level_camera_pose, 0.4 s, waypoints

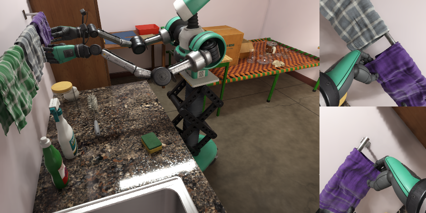R -565 291 1077, -43 0 -90, -90 -2 43, 28, tips 15 25 124, 21 68 126, 4 68 125, -12 69 122, -28 72 109. L -518 306 916, -90 0 44, 44 0 90, 26, tips 15 -26 124, 21 -68 125, 4 -67 126, -12 -69 122, -27 -71 109. Base. Camera 826, -1 57 82, 100 1 0
R359573519457500410410498543028t500500500i500500500m500500500r500500500l500500500 L371577479410500544544500590026t500500500i500500500m500500500r500500500l500500500 B500500500

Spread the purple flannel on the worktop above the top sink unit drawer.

R359573519457500410410497543014t500506500i500491500m500492500r500492500l500491500 L371577479411501545545500589012t500494500i500508500m500510500r500508500l500508500
